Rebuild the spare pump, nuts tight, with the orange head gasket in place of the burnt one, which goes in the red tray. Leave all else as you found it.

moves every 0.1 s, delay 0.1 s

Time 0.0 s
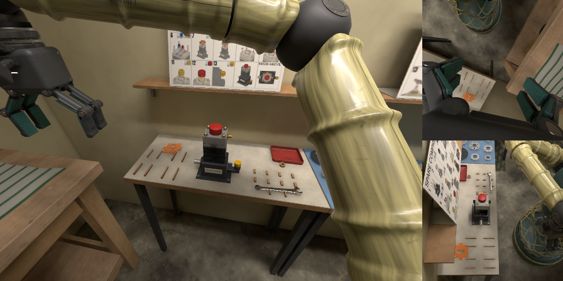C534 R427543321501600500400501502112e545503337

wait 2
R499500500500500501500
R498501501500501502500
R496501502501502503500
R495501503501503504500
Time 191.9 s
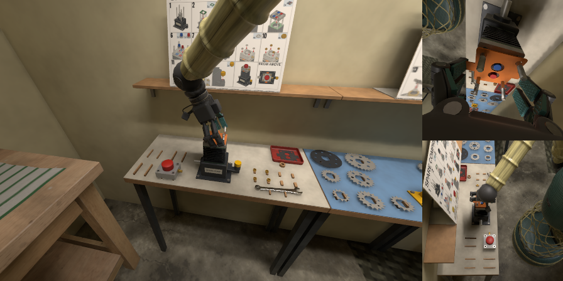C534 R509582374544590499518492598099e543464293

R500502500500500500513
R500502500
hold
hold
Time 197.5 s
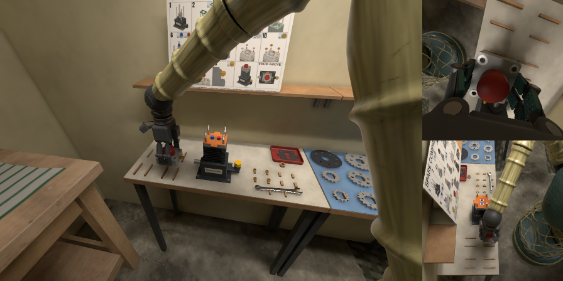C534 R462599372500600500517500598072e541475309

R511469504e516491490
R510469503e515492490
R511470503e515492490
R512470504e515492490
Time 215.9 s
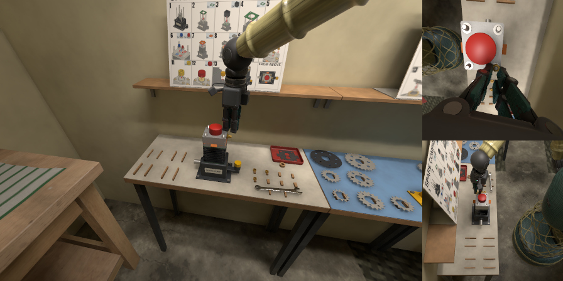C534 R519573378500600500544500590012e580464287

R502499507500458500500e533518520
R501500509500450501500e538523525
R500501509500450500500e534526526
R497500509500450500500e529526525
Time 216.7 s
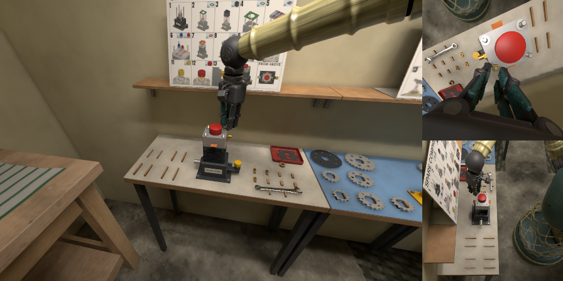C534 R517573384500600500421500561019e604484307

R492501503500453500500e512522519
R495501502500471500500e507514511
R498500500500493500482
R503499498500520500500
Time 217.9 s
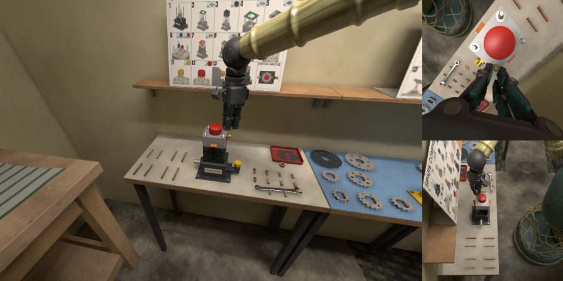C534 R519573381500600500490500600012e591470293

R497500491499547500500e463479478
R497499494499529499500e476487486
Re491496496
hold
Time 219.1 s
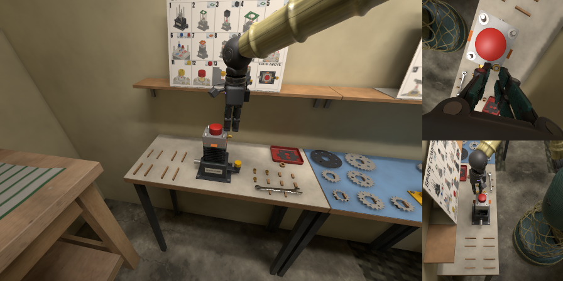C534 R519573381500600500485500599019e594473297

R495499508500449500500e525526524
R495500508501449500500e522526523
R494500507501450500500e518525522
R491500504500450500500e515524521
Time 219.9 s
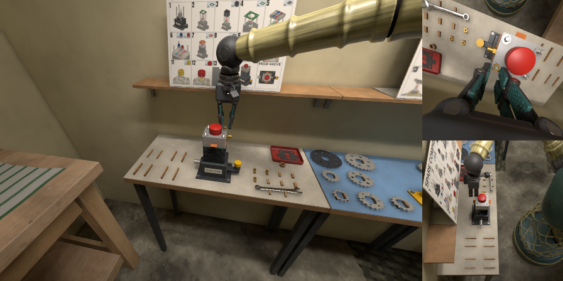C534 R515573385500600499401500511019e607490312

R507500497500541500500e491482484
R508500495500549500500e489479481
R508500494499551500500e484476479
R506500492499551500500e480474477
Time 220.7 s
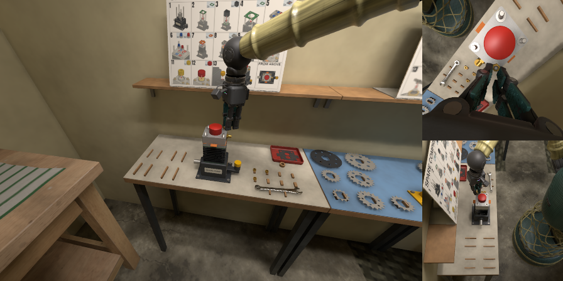C534 R520573381499600500490500599012e591470294

R498500491499547500500e463478478
R498500494499529500500e476487486
R499500498499507500510e493497497
R501500503499480500507e515509510
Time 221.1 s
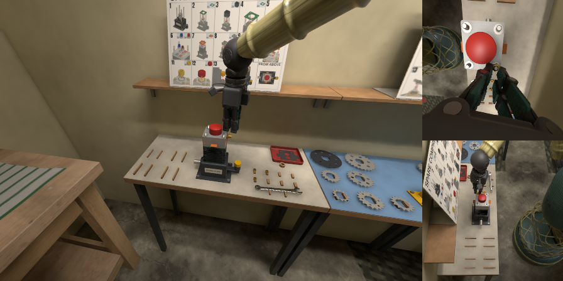C534 R519573378500600500543500590013e582464288

R502499507500459500500e532519521
R501500510501450500500e536524525
R500500510501449500500e533526526
R497500509500449499500e528526525
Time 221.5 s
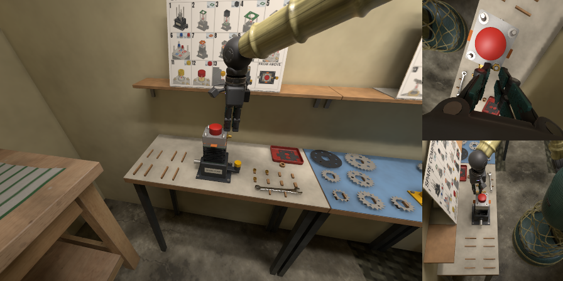C534 R519573381500600500485500599019e595473297

R495500509500449500500e524526525
R494501508500450500500e521526523
R493500506501450500500e518525522
R492499504501449500500e515524520
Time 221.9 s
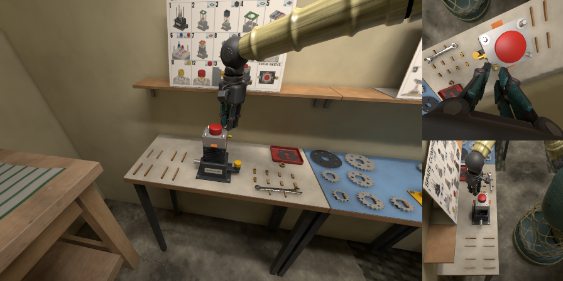C534 R517573384500600500421500561019e605485308

R492500503500453500500e511522518
R494501501500471500500e506514512
R498500500500494500481
R503499498500520500500
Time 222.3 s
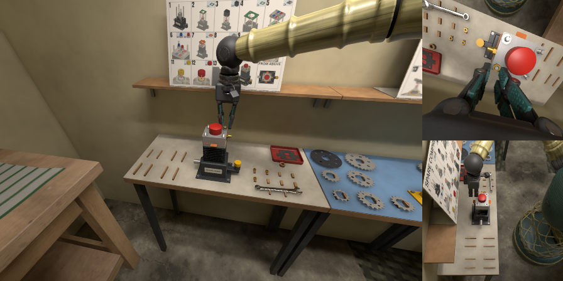C534 R515573385500600500401500511019e607490312

R507499497500540500500e491482484
R509500495499549500500e488478480
R508500494499552500500e484476479
R506499492499552500500e481474477
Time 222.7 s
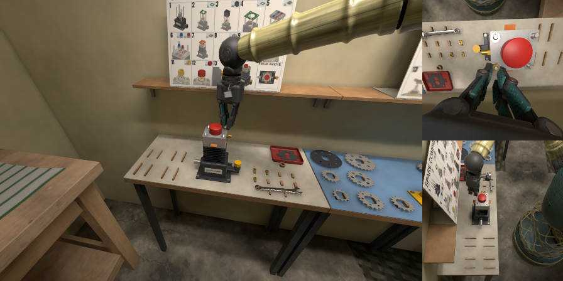C534 R517573384499600500423500564012e603482305

R505499491499551499500e477474477
R503499490499551499500e473474476
R501500490499551499500e469474476
R499500490499550500500e464475476
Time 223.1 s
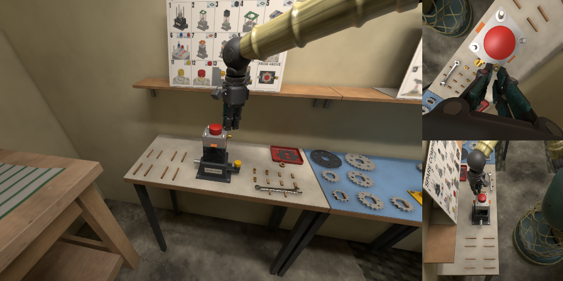C534 R520573381499600500490500600012e592470294

R497500491499547500500e464478477
R498499494499530499500
R499499498499507499510
R501499503499479500507e517509511
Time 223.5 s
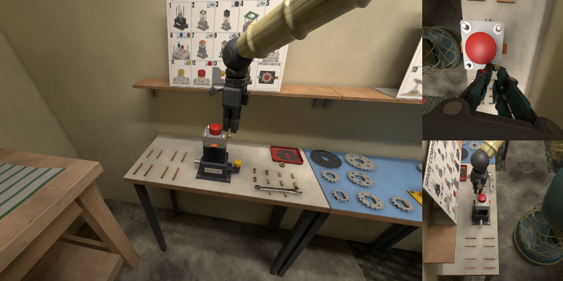C534 R519573378500600500544500590012e582464288

R502500507500458500500e533519521
R502501510500451500500e536525525
R499500510500450500500e532526525
R496499509500449500500e528526525
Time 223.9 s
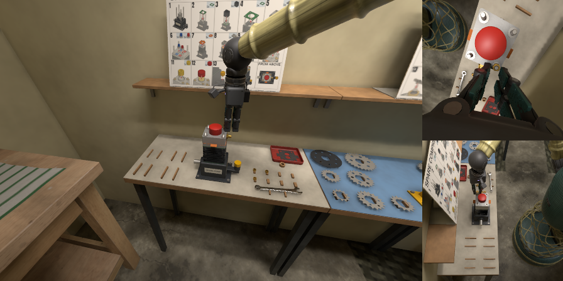C534 R519573381500600499486501599019e596474298

R496500508501449500500e524526524
R495501507501450500500e521525523
R493500506500449500500e517525522
R491500505500449500500e514524521
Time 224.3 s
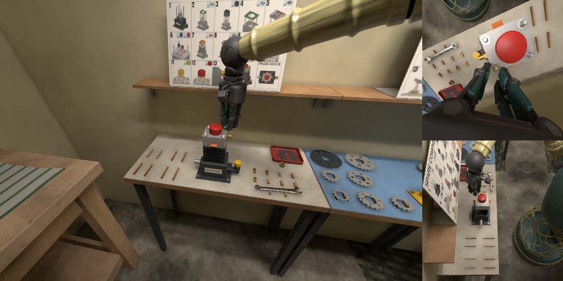C534 R517573384500600500421500561019e605485308

R491500504500453500500e511523519
R495500501500471500500
R499500500500494500481
R503499498500520500500
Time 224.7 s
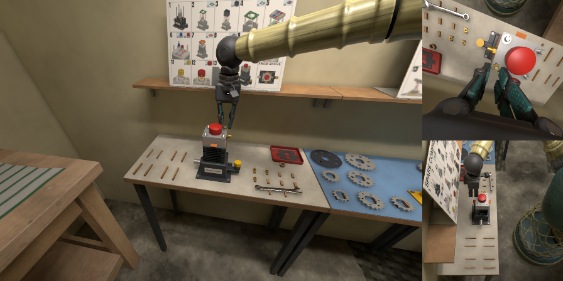C534 R515573385500600499401500511019e608491312

R506500497500540500500e492482485
R508500495500549500500e490478481
R508499494499551500500e485476479
R506499492499551500500e481474477
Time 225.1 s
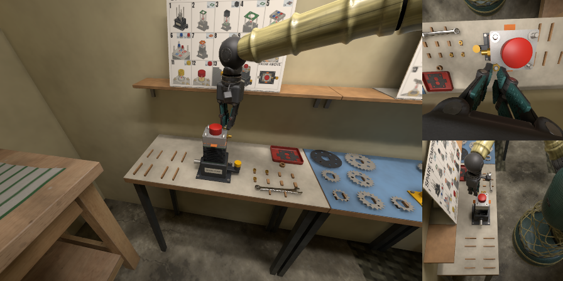C534 R517573384499600500423499564012e603482305

R505499491499551499500e477474476
R503499490499551499500e473474476
R501499490499551499500e469474476
R499500490499551500500e465474476
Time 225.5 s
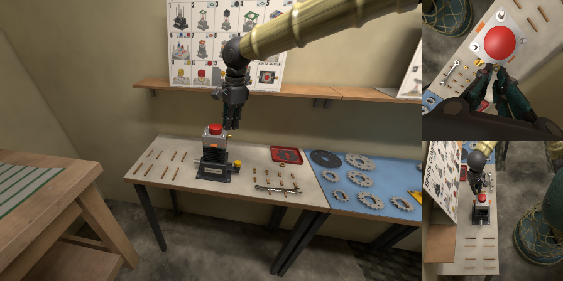C534 R519573381500600500490500599012e592471295

R498500491499548500500e464477477
R498499494499530500500e476487486
Re491496495
hold
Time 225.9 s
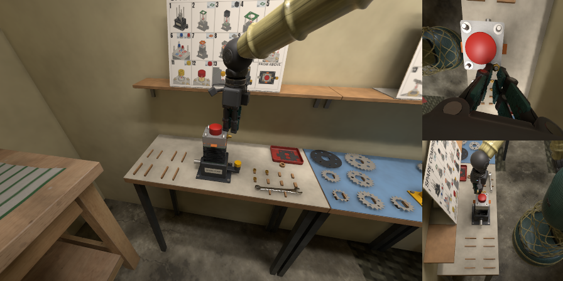C534 R519573378500600500544500590012e583465288

hold
hold
R500499500500496500510
R501499503500479500507e517510511
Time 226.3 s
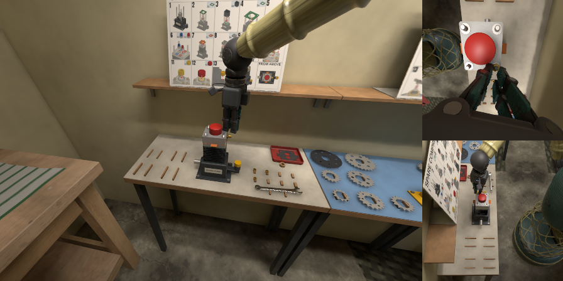C534 R519573378500600500542500591014e583465288

R502499507500460500500e531519521
R502501510500451500500e534525525
R500501510501449500500e532526525
R496500509501449500500e528526525
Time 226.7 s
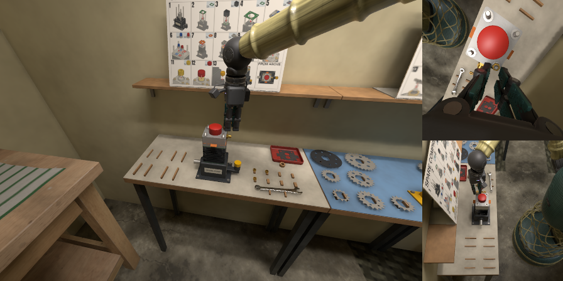C534 R519573381500600500476500597019e597474298

R495500508500450500500e523526524
R494501507500450500500e519526523
R493500506501449500500e517525522
R492499504501449500500e514524521
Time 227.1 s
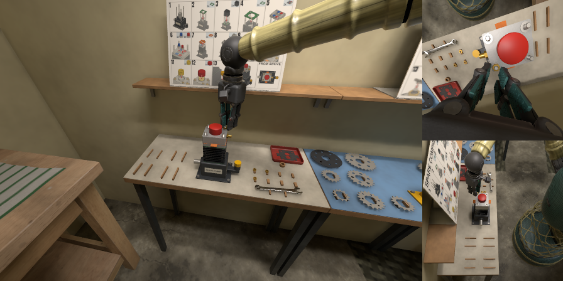C534 R517573385500600500415500553019e605485308

R492500503500453500500e511522519
R495501502500471500500e505514512
R498501500500493500481e501503503
R503499498500520500500
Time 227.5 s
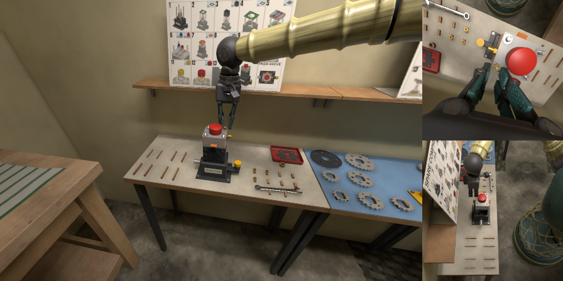C534 R515573385500600499401500512016e608491313

R507499497500541500500e491481484
R509499495500549500500e489479481
R508499494499551500500e485476479
R506499492499552499500e481474477
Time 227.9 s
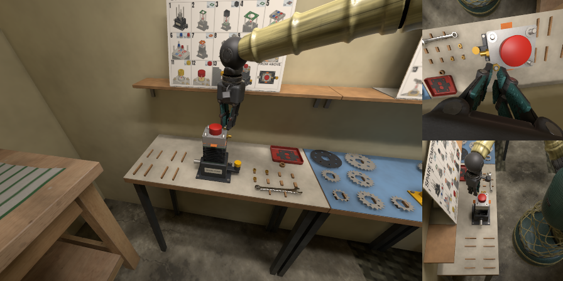C534 R518573384499600500430499571012e604482305

R505499491499551499500e477474477
R503499490499551500500e474474476
R501499490499551500500e470474476
R499499490499551500500e465475476
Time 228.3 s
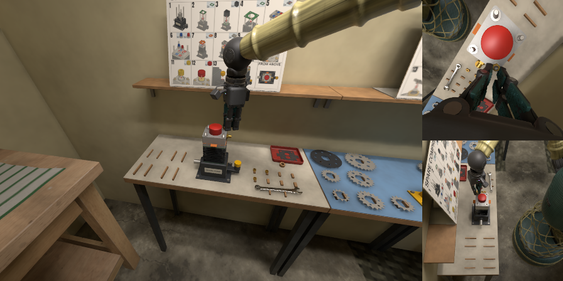C534 R520573380499600501500499600012e593471295

R497499491499547499500e464477478
R498499494499529499500e476486487
R499499499499507500510
R501499503499480501507
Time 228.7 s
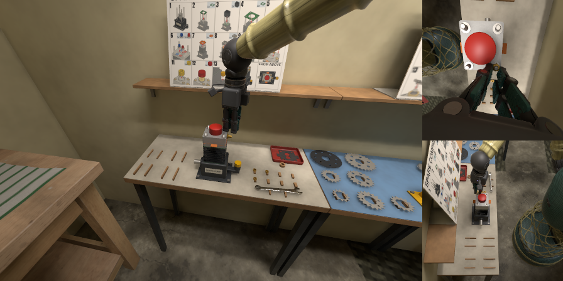C534 R519573378500600500543500590012e584465289

R501499507500459500500e531520519
R501500510500450500500e535525525
R500500510500449500500e532526525
R497500509501449500500e528526524
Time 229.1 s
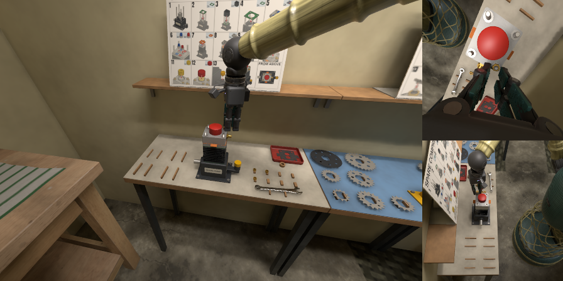C534 R519573381500600499476501597019e597475298

R495500508501450500500e523526524
R494500507500450500500e520526523
R494500506500449500500e516525522
R492500505500449500500e513524521
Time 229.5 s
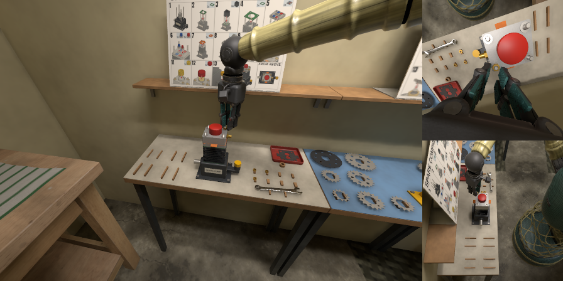C534 R517573384500600500415500553019e606486308

R491500503501453500500e511522519
R494501501500471500500
R499501500500493500481
R503499499500520500500
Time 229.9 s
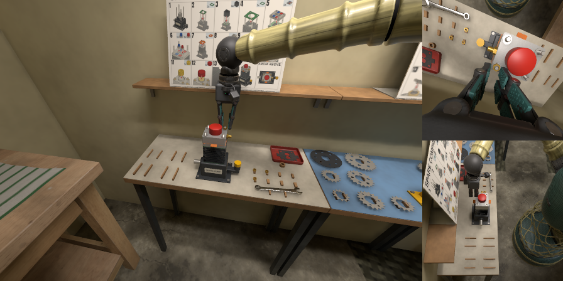C534 R515573385500600500401500512019e608492313

R507499497500541500500e492482484
R509499495500549500500e490478480
R508499493499551500500e485476478
R506499492499552500500e481474477
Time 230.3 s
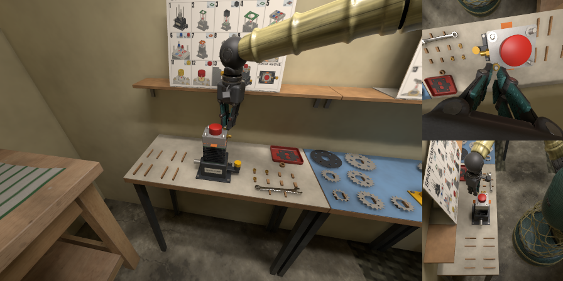C534 R518573384499600500430499571012e604483305

R504499491499551499500e478474477
R502499490499551499500e474473477
R501499490499551500500e471474476
R499499490499551500500e466475476
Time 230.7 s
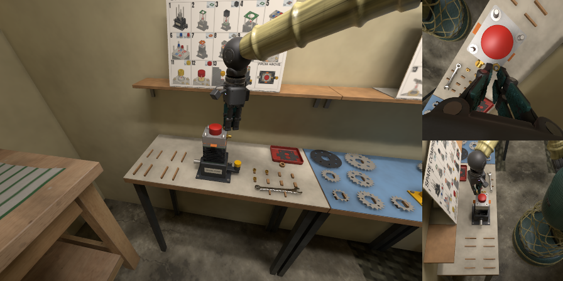C534 R520573380500600501500499600012e593471295

R497499491499547500500e465478478
R497499494499529500500
R499499499499506500510
R500499504499480500507
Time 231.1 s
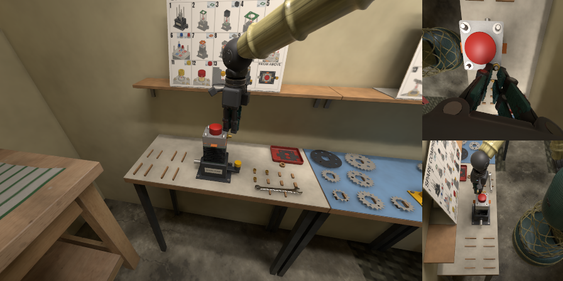C534 R519573378500600500543500590012e584465289

R501499507500459500500e531520520
R501500509500450500500e537526525
R501500510500449500500e533527525
R497500509501449500500e527526525
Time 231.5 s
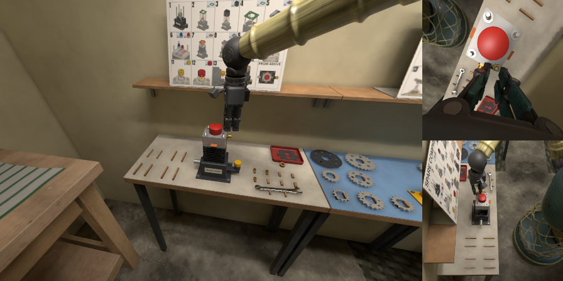C534 R519573381500600499476501597019e597475298

R495500508501449500500e523526524
R494500507500449500500e519526523
R494500507500450500500e516525522
R492500505500449500500e513524521
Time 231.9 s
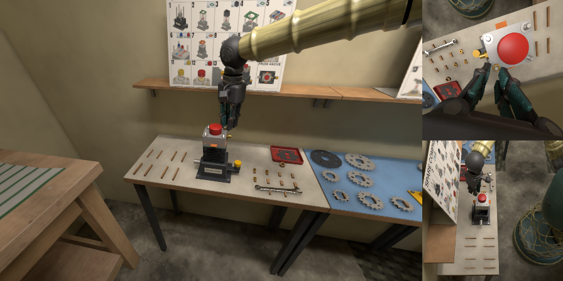C534 R517573385500600500415500553019e606486308

R491500503500453500500e510522518
R494501501500471500500e506514511
R499500500500493500481
R503499498500520500500
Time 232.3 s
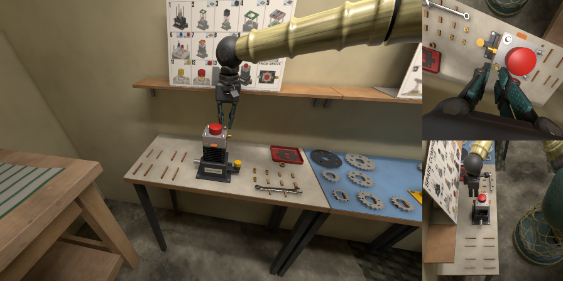C534 R515573385500600499401500512019e609492313

R506500497500541500500e492481484
R509500495500550500500e490478481
R508500494499551500500e486476479
R507500493499551500500e482475478
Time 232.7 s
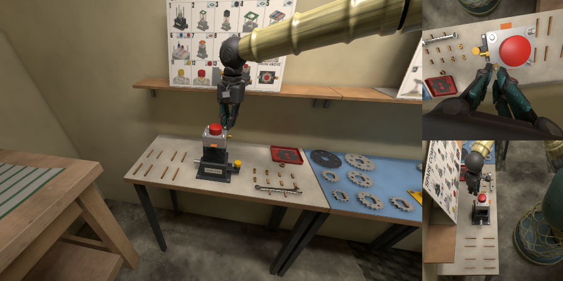C534 R518573384499600500430500571012e604483306

R505500492499551499500e479474477
R503499491499551499500e474473477
R501500490499551499500e470473476
R499500490499551499500e466474475
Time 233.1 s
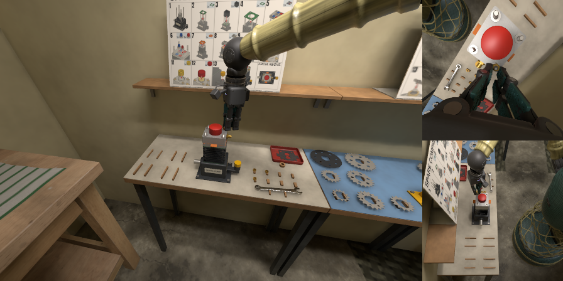C534 R519573380499600500500500600012e594472296

R498500491499547499500e465477477
R498499494499529499500
R499499498499510500500
hold
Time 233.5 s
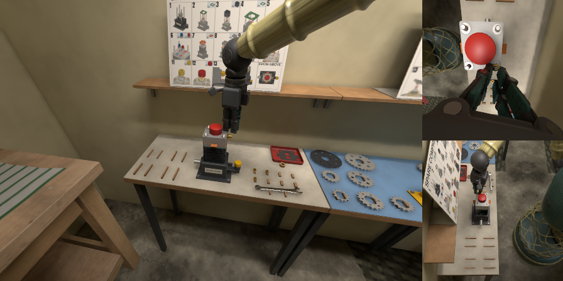C534 R519573378500600500544500590012e585466289

hold
hold
R500500500500496500510
R501499503500478500507
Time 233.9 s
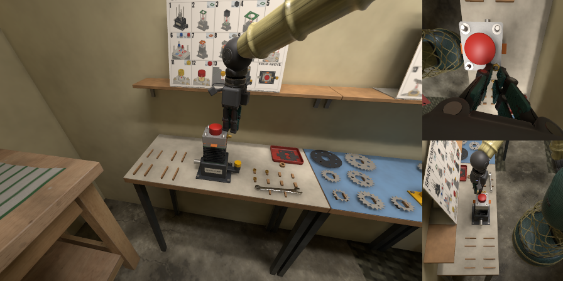C534 R519573378500600500542501591019e585466290

R502499507501459500500e529519519
R502500510501451500500e535525524
R500501510500450500500e531527526
R497500509500449500500e526527525
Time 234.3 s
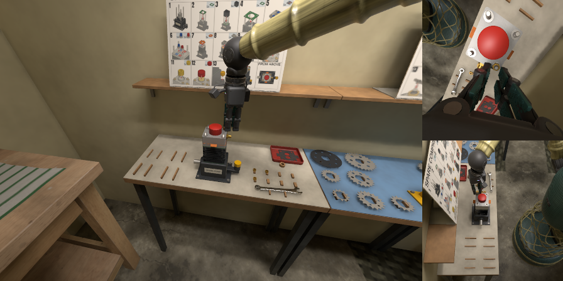C534 R519573381500600500476500597019e598475299

R495500508501450500500e522526524
R494500507501449500500e519526523
R493500506500450500500e515525522
R492500505500449500500e512524521
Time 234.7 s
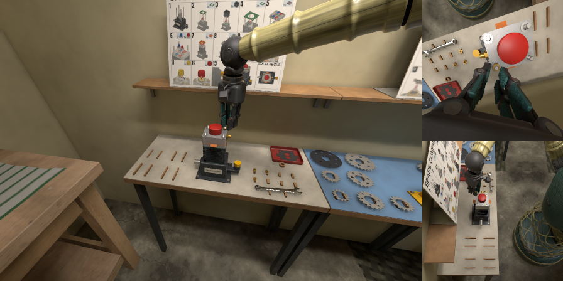C534 R517573385500600500415500553019e606487309

R492500503501453500500e510522518
R495501501501471500500
R498500500500493500481
R502499498500520500500
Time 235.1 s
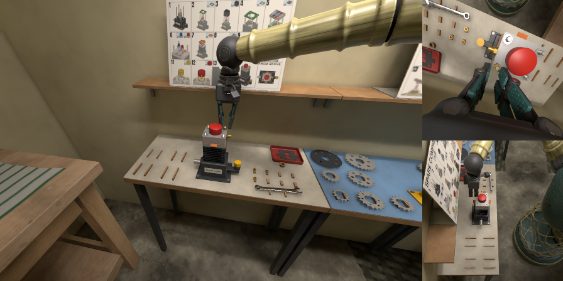C534 R515573385500600500401500512019e609492313

R506500497500541500500e492482485
R509500495499549500500e490479482
R508500494499551500500e486476480
R506500492499552499500e482474478
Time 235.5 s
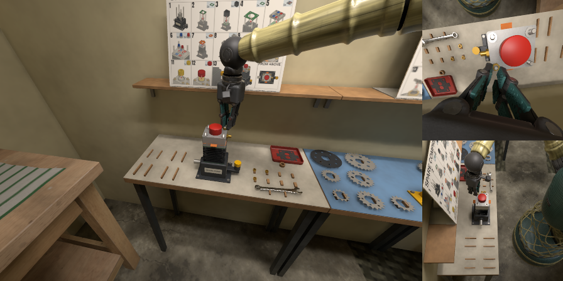C534 R518573384499600500430499572012e605483306

R505500491499551499500e479474477
R503500491499551499500e475474476
R501500490499551500500e471474476
R499500490499551500500e466474476
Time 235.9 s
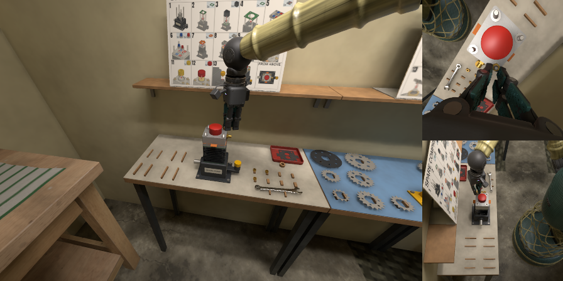C534 R520573380499600500500500600012e595472296

R497499491499547499500e465477478
R498499494499529499500e477486487
R499499499499506500510e494497497
R501499503500480500507
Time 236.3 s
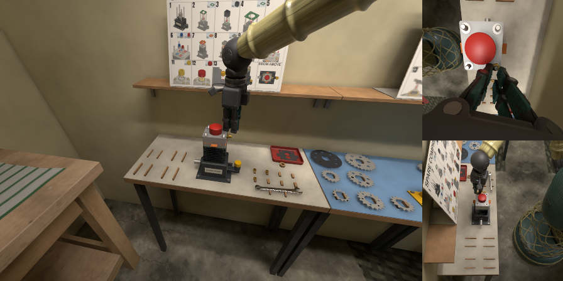C534 R519573378500600500542500591012e586466290

R501499507500459500500e530520520
R500499509500450500500e537526526
R499499509500448501500e533527526
R497500509500449500500e527527525
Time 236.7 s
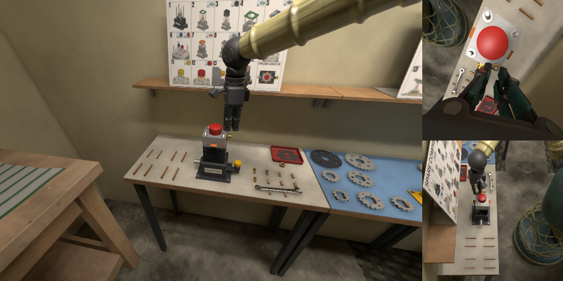C534 R519573381500600500476500597019e598476299

R496501509501449500500e523527524
R495501508501449500500e519526523
R493500506500449500500e516525522
R491500504500450500500e513525521
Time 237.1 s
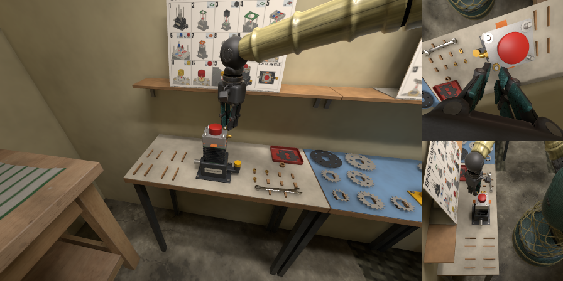C534 R517573385500600500415500553019e606487309

R491500503500453500500e510522518
R495500502500471500500e506513510
R499500500500493500481
R503500498500520500500
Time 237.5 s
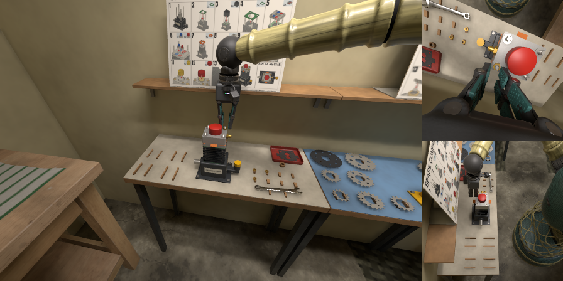C534 R515573386500600500401500512019e609493314

R506499497500541500500e493482484
R509499495500549500500e491479481
R508499494499551500500e487476479
R506499492499551500500e482474478
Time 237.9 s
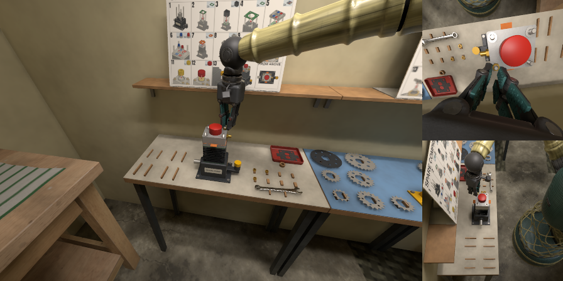C534 R518573384499600500430499571014e605484306

R505499491499551499500e479473477
R503499491499551499500e475473477
R501499490499550499500e471474476
R499499490499550500500e467475476
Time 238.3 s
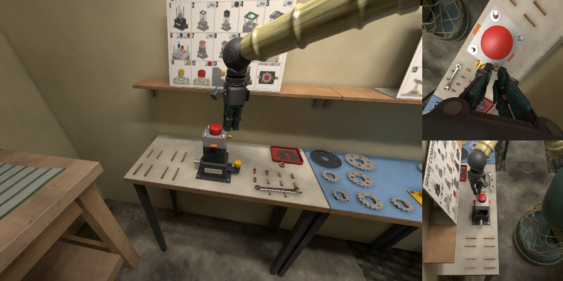C534 R519573380500600500500500600014e595473296

R498499491499547500500e466477478
R498499494499530500500e477486486
R499499498499510500510e492495496
R500499499500501500506
